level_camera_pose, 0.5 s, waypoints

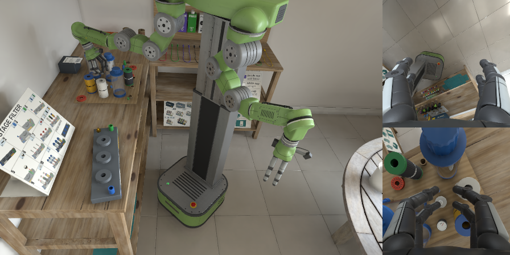R -488 813 1338, 38 92 -9, -35 5 -94, 25, tips 18 -20 146, 18 20 147, -18 20 147, -18 -20 147. L 398 757 605, 0 100 0, -50 0 -87, 126, tips 18 74 147, 18 -74 147, -18 -74 147, -18 74 147. Base. Camera 965, 5 68 73, 100 -8 0
R378703585538592491465505406025t500500500i500500500m500500500r500500500 L600689401500600500450500413126t500500500i500500500m500500500r500500500 B500500500

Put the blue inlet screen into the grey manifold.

R387721593541591491478500402025
